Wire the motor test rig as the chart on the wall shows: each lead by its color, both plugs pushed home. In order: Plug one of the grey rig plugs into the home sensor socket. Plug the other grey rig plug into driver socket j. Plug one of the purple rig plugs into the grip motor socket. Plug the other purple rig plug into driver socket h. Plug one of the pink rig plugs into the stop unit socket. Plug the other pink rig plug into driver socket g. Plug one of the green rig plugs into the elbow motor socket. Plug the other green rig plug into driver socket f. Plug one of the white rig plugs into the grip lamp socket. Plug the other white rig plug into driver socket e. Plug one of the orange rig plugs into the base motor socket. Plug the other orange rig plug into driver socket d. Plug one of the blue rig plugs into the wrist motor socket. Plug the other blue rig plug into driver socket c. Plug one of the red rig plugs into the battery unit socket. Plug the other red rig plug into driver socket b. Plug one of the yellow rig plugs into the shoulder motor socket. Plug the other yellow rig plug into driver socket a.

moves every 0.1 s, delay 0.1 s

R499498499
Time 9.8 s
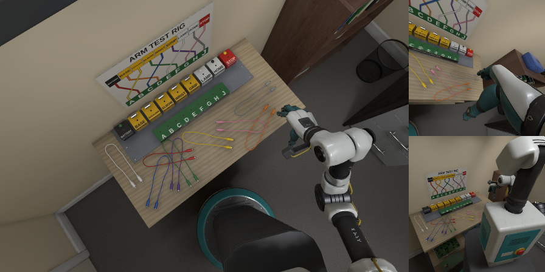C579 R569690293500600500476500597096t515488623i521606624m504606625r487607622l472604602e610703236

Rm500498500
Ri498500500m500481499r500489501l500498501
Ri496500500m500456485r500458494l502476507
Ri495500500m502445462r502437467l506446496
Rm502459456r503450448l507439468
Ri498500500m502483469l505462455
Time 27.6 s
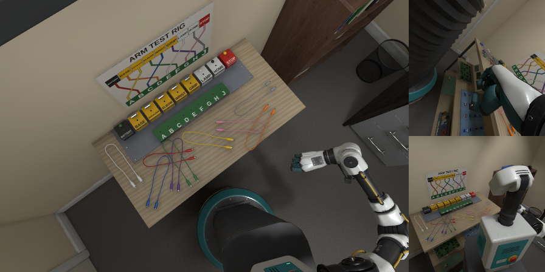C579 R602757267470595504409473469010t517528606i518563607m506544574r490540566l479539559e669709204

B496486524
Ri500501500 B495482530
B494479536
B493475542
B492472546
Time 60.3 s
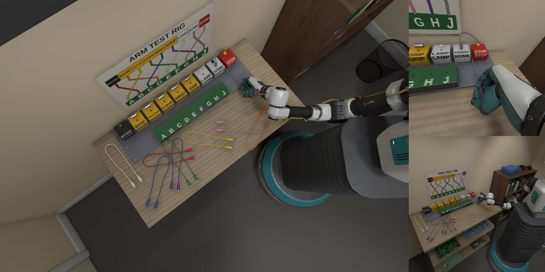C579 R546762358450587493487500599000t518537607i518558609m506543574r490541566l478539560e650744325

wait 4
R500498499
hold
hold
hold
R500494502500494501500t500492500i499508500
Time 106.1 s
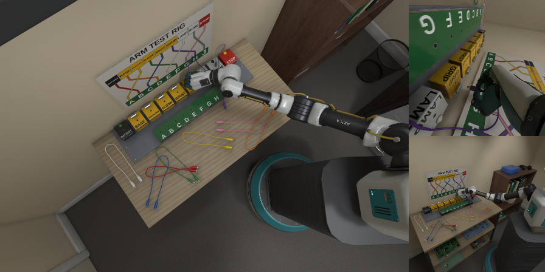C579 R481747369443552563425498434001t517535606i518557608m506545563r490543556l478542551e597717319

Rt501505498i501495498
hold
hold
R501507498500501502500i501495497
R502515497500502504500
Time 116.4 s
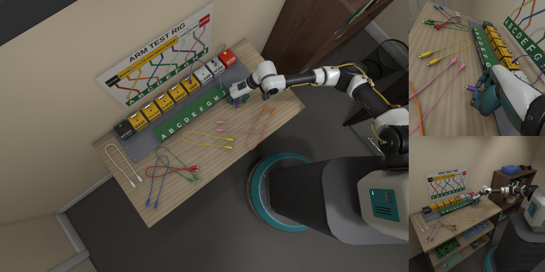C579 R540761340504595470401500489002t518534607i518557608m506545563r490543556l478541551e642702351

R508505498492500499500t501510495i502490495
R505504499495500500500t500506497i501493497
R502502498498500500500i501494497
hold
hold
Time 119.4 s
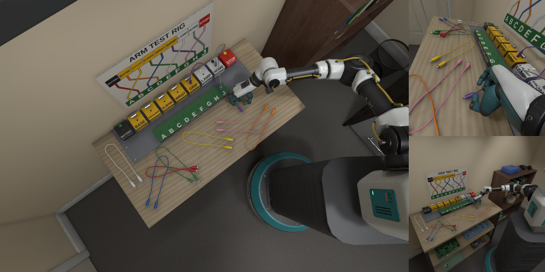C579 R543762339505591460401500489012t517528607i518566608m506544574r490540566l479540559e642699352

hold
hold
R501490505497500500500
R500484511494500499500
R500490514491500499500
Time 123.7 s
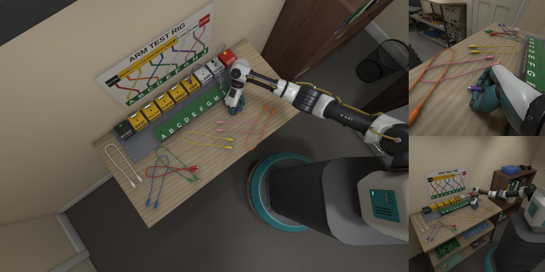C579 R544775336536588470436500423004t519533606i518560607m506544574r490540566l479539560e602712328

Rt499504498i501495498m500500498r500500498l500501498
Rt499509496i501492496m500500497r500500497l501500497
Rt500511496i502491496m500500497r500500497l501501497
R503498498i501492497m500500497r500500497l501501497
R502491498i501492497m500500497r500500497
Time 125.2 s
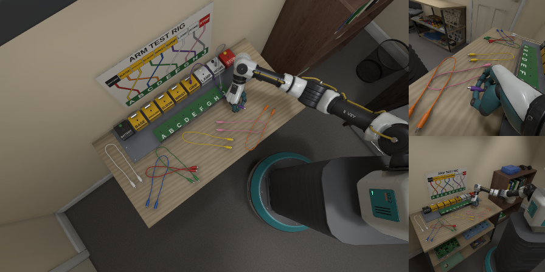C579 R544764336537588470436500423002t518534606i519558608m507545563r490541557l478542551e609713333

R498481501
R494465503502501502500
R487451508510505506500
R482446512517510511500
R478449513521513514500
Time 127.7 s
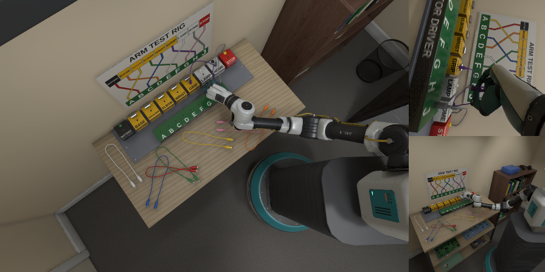C579 R509745358489545589402480498001t518535606i519557607m507545563r490543556l478542551e616736304

R504512497t500505497i501495498
R502502499
Rt500505498
hold
hold
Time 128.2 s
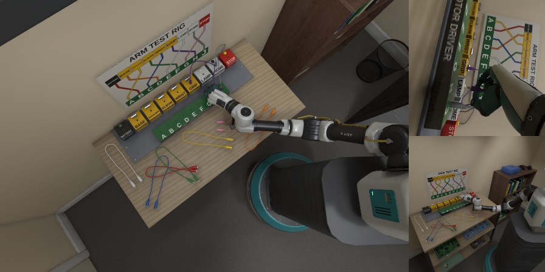C579 R510750357489544589402479498002t518534606i519557608m507545563r490543556l478542551e617737303

R501507500500499499500t500506497
R501515500500499498500
R502517500500499498500
R501511499
R501507499
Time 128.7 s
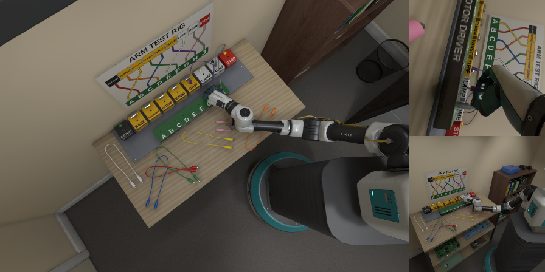C579 R510756357489544589402481497002t518534606i519557608m507545563r490543556l478542551e618737303

R501505499
R501504499
R501503499
R501502499
Rt501507497i501494497
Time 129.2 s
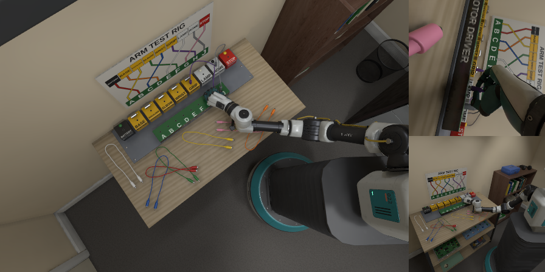C579 R510759357489544589402481497002t517534606i519557608m507545563r490543556l478542551e618737303

Rt501508497i501493497
Rt501509496i501492496
Rt502510495i502491495
Rt502510495i502490495
Rt502511494i502489494
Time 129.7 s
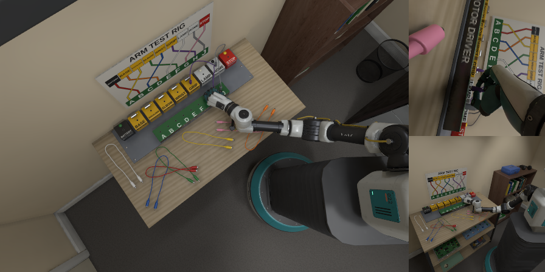C579 R510759357489544589402481497001t517535606i519557608m507545563r490543556l478542551e617737303

R501500499t502516491i503485491
R501502497t503520488i504482488
R501504496i504482488
R502506497t504521487i504482488
R502508498
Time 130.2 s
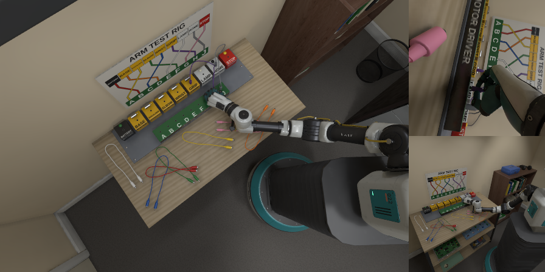C579 R510760357489544589402481497000t516535606i519557607m507545563r490543556l478542551e617738302

R502510498
R502511499
R502508499
R502506499
R501504499
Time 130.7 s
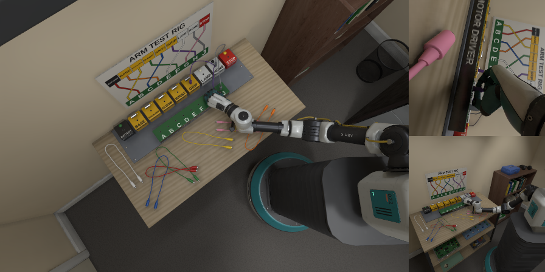C579 R510761357488544589402480497000t515536606i519557607m507545563r490543556l478542551e617737302

R501502499
hold
hold
R501502499
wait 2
R501500500t503511494i502490495
R501498499t499500500i500499500
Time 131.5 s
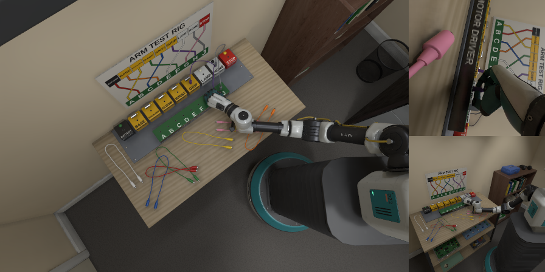C579 R510761357488544589402481497000t515536606i519557607m507545563r490543556l478542551e617738302

R502496494t500498500i500502500
R502493487t499496501i499504500
R503487479t500493501i499507499m500499503r500499502l500499501
R505481473500501501500t501495501i499507500m500499506r500500504l501498505
R509475469495505505500t502498499r500499503l500499503
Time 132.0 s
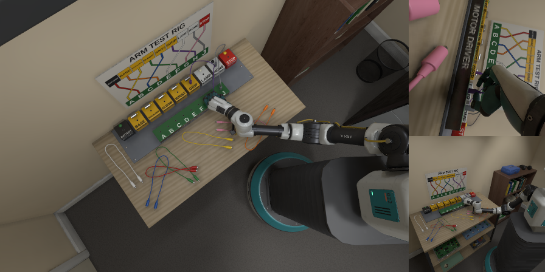C579 R511757349489544589402481497011t515528608i518564607m507544566r490542558l478541553e619740298

R513471467489509510500t502500499i500501500m500500506r500498506l501499505
R514474469483513514500m500500506r500498505l501499504
R514482474480516516500r500499505l501499504
R513488479479517517500r500500502
R513491481480517516500r500500502l500500501
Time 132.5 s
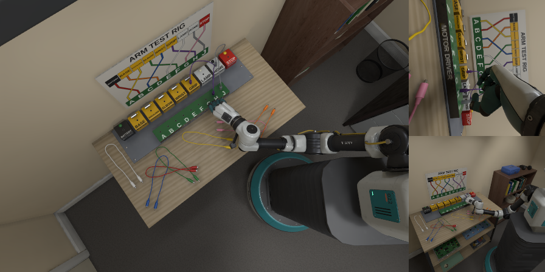C579 R518748335494566575412461527011t517528607i518566607m507544574r490540565l479539559e620742287

R513494483480517516500r500500501l500500501
R512495483479517517500
R512497484479517517500
R511498485480517517500
R511501485480517517500
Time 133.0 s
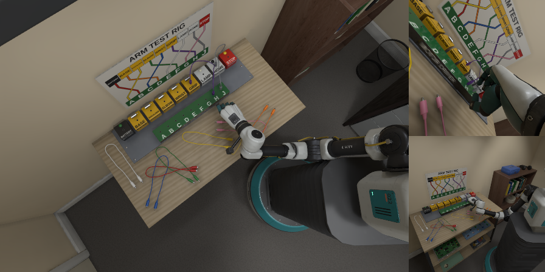C579 R523747326489587548439456565011t517528607i518565607m507544574r490540566l479539560e619742280

R511502485479517517500
R510503485479517517500
R509505486479516517500
R508508487479516516500
R507510487479517517500
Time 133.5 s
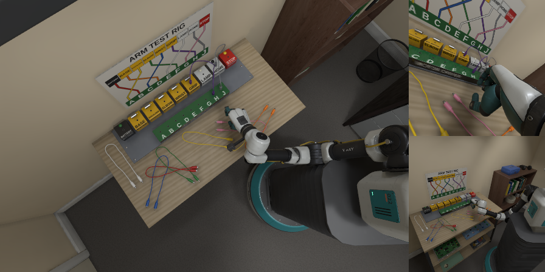C579 R527751318471594520474472592011t517528607i518565607m507544574r490540566l479539560e622743276

R505513487479517517500
R503517487480516516500
R500519489484513513500
R497518492489509509500
R497513495495504504500
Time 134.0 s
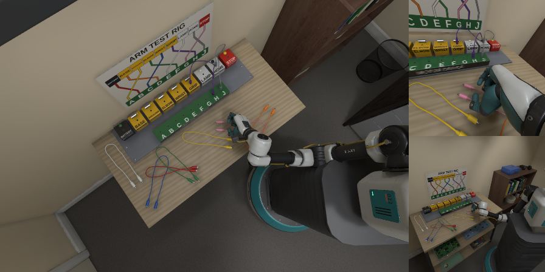C579 R527760311451587502502498600011t517528607i518565607m507544574r490540566l479539560e626744274

R498508497498501501500
R499503498
hold
hold
hold
R491510498500500502500
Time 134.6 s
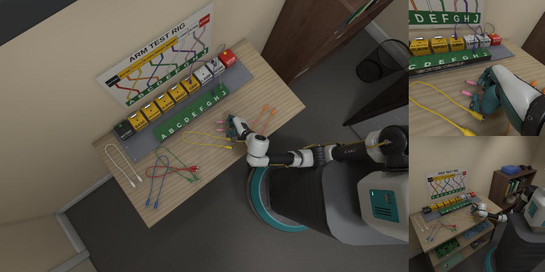C579 R526762311450587501503500600011t517528607i518566607m507544574r490540566l479539560e626744274

R482522497500500504500
R483526497
R490522498
R497518499
R500514499
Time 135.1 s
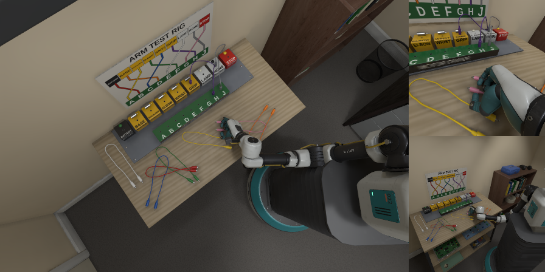C579 R519773310447585501503500600011t517528607i518565607m507544574r490540566l479539560e623744274

R501508500
R501504499
R501503499500500500500i500500501
Rt499505501i500496501
hold
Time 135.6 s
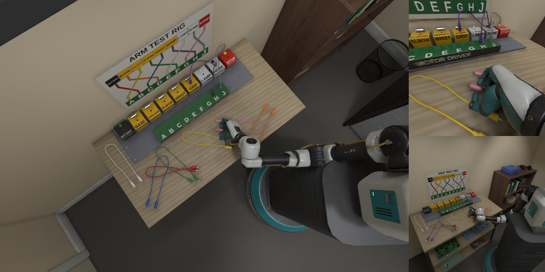C579 R519775310446584501503500600011t518529606i518565607m507544574r490540566l479539560e624744274

Ri500495500
R501504499t499503500i500495500
Ri500495500
Rt499498500i500495500
Rt499500499i500498499
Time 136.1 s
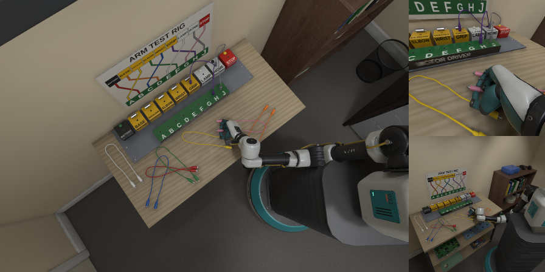C579 R519775310446584501503500600004t518533607i518559608m507544574r490540566l479539560e624744274

Rt500505497i501495497m500500498r500500498l500500498
Rt500510496i502492496m500500497r500500497l501500497
Rt500511495i502491495m500500497
R501499498i501491496m500500497r500500497l501501497
R501493499t500511496i501491496m500500497r500500497
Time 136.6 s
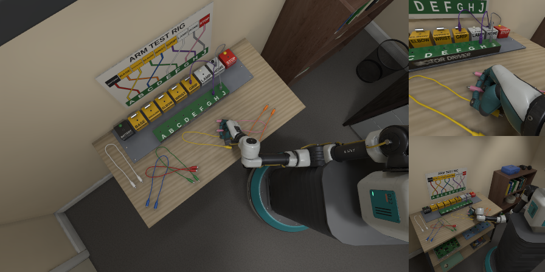C579 R519775310447585501502500600001t519534605i519556607m507544571r490540563l479539557e624744274

R500485499m500500497r500500497l500500498
R500476499t500508497i501493497m500500497r500500497l500500498
R501473499t500505498i501495498m500500497l500500498
R501476499m500500497r500501497l500501498
R501483499m500500497l500501498
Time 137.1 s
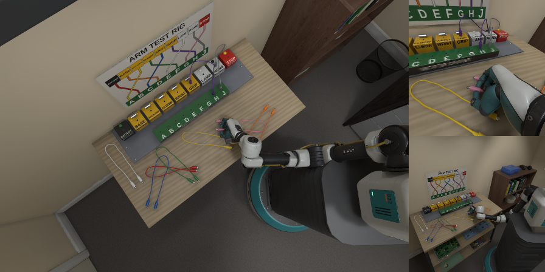C579 R519767310447585501503500600001t518534607i519557608m507544566r490540559l479540553e622743274

R501491499r500501498
hold
Rm500501499r500501499l500501499
hold
hold
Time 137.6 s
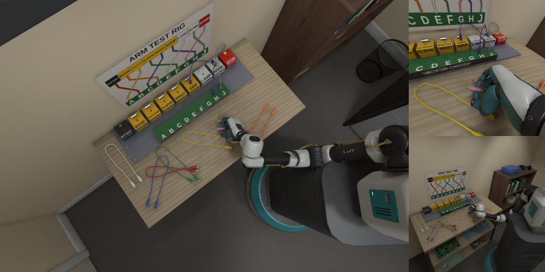C579 R519764310447585501503500600002t517534607i519557608m507544563r490542557l478542551e622743274

Rr500501499
R501491499
R501475500
R501455501
R502439502
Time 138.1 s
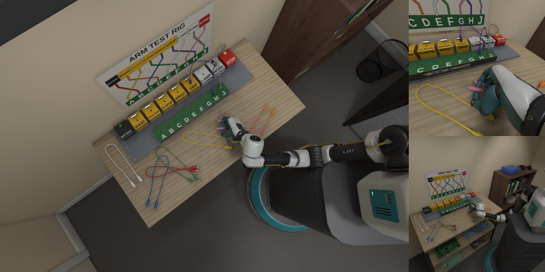C579 R520758310447584501503500600002t517534607i519557608m507545563r490543556l478542551e619742273

R504431503t501506497
R505429505501500501500t501507496i501493497
R506427506503500504500t501508496i501492496
R506428507507500509500i501493497
R507429508511501515500t501506497i501495497
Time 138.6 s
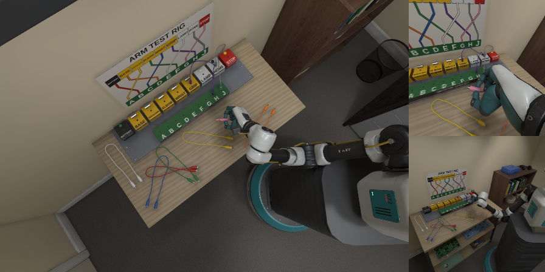C579 R521723313443582503502498600002t518534607i519556608m507545563r490543556l478542551e607737274

R508431509514501520500
R509432509516500524500t501507497i501494497
R509434509517500526500t501508496i501493496
R510433509517500527500t501509495i502492495
R510433509517500527500t501510495i502491495
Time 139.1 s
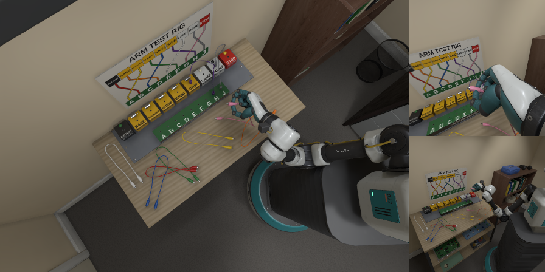C579 R524688319418552521509474596002t518534607i519556607m507545563r490543556l478542551e605736275

R509433508517500526500t501511494i502490495
R509432507515500523500
R509430506512500519500
R508430504509500513500t501510495i499491495
R511441503505501508500t501507497i498494497
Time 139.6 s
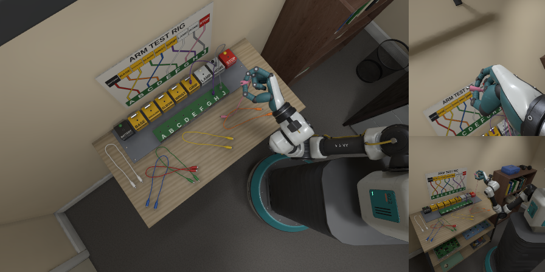C579 R528653324405512530522457587001t517534606i522556608m507545563r490543556l478542551e597730284

R517466502502502503500t501505497i498496498
R522487501500503499500
R525495501498506496500
R525496499496510493500
R524496498495513491500t501506497
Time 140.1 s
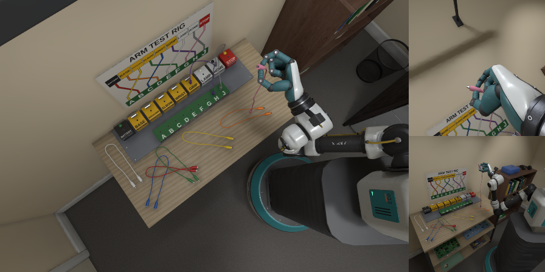C579 R538640326407511536528456585002t518534606i518557608m507545563r490543556l478542551e589724280

R523496496495514489500t501507497i501494497
R523497497494516488500t501508496i502493496
R523497498494518487500t501509496i502492496
R523498500493519486500t501510495i502491495
R523499502493519486500t501511494i501490494
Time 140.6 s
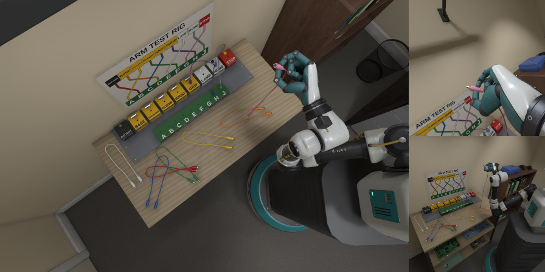C579 R550640325425533557542457580002t518534606i520556608m507545563r490543556l478542551e580713269

R522499505493518487500
R519500510495515489500
R516500514496511492500i502490495
R511513517498506494500t500508497i501493497
R504538519500502495500t500505498i501496498
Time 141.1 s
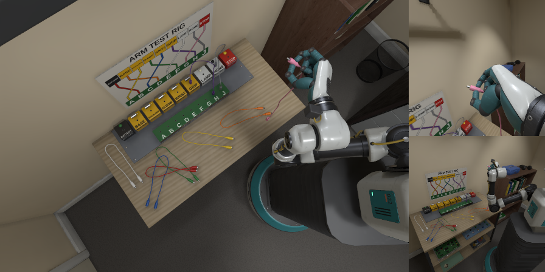C579 R560642331450552570554456572001t518534606i519556607m507545563r490543556l478542551e576708279

R496559522502498492500
R491565527504493485500
R488559532506490478500t501506497i501494497
R486555535508488473500t501507496i501493496
R485549536509488471500t501508496i501492496
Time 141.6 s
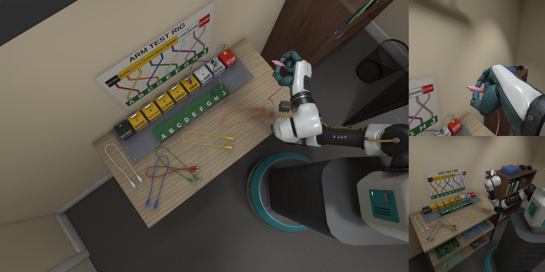C579 R556672345458559569534439572002t518534606i519557608m507545563r490543556l478542551e606730306

R484544535509487471500t501509495i502491495
R483540535509487470500t501511495i502490495
R483537535509487471500
R482535535508487471500
R482534535508487471500t501511494i502490494
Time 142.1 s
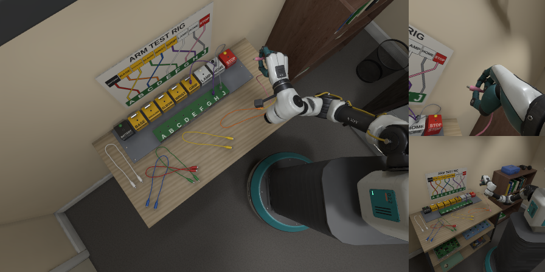C579 R549694365475565572482424562001t518534606i519556608m507545563r490543556l478542551e632723334

R482532534509487471500
R482532533509487471500
R481533533509487470500
R481534534509486470500
R481535533509486471500
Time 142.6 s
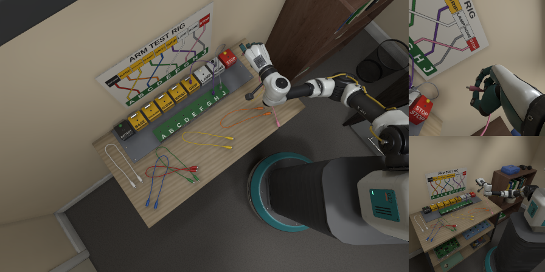C579 R540712383493562578432440542001t518534606i522556608m507545563r490543556l478542551e638714343

R482537532509486471500
R482543532509486471500
R482549531509487471500
R484550526507488476500
R488543517505492485500
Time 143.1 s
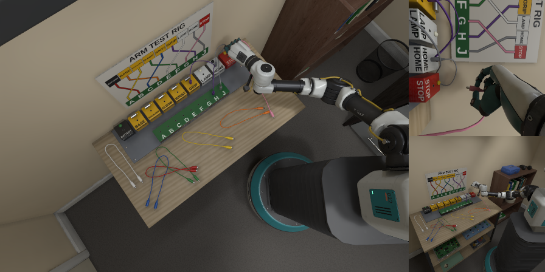C579 R532735401505551586404479518001t518534606i522556608m507545563r490543556l478542551e630720336

R493531509503495493500
R497518502
R499507500500499500500t502510495i499491495
Rt502506497i498494497
Rt502505498i498495498
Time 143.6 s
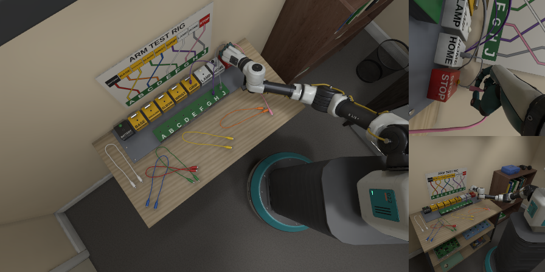C579 R530747405505548588401488512001t518534606i521556608m507545563r490543556l478542551e626723332

hold
Ri501496498
hold
R501505499502500501500
R501513499504500501500
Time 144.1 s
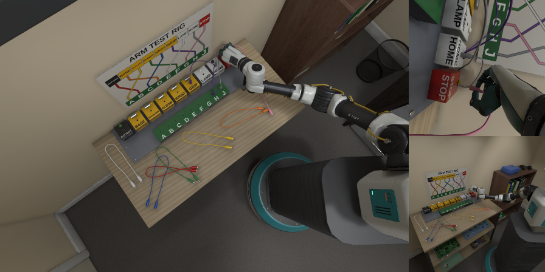C579 R529747405504548588401488512002t519534607i519556608m507545563r490543556l478542551e625723331

R501516499
R500511499
R501507499
R501505499
R501503499
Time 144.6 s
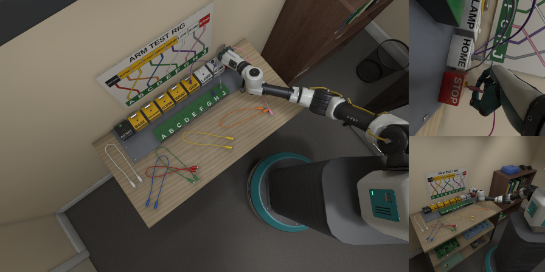C579 R529754405504545589401487511002t519534607i519556608m507545563r490543556l478542551e624725329

R501502499
R501502499t500506497i500495497
R501502499t501507497i501493497
Rt501508496i501492496
Rt502509496
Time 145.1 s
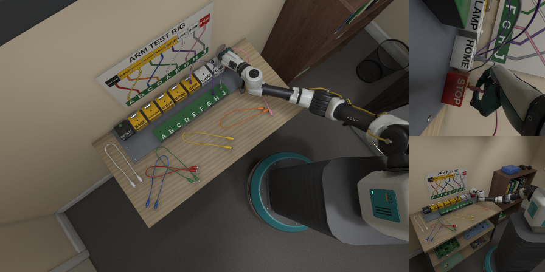C579 R529755405504544589402487511002t518534606i519556608m507545563r490543556l478542551e624725328

Rt502510496i502491495
Rt502511495i502490494
hold
hold
hold
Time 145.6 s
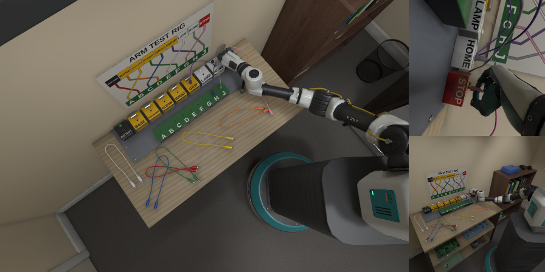C579 R530755405504545589401487511001t518534606i519556607m507545563r490543556l478542551e624725328

hold
R500497499
R500494499
R500490500
R500485500
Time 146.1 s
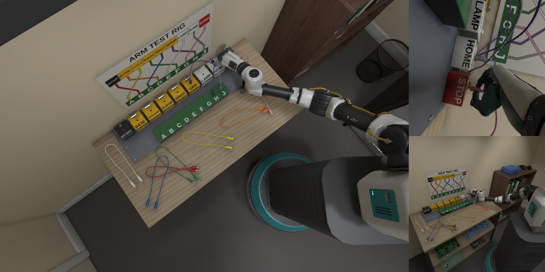C579 R529754405504545589401487511001t518534607i519556607m507545563r490543556l478542551e624725329

R501478499
R501474498t501507496i502493496
R501480499t501504498i501496498
Rt500505498
Rt500505498i500495498
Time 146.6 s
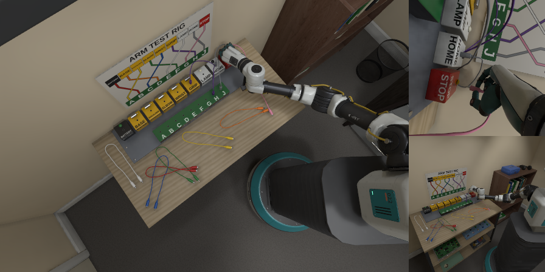C579 R529746405504545589401487511002t519534607i519556608m507545563r490543556l478542551e626723332

hold
hold
R498500503500499497500
R495503507500498495500
R496509506500498496500
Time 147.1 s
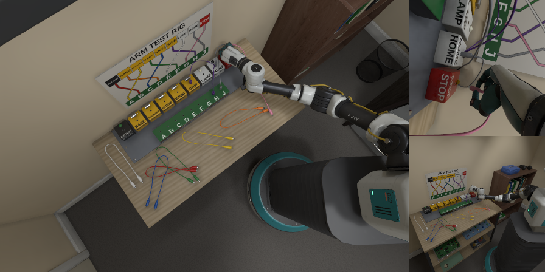C579 R528747407505545589401491510002t519534607i519556608m507545563r490543556l478542551e623723331

R499514502
R501514500
R501511499
R503506495
R506501492
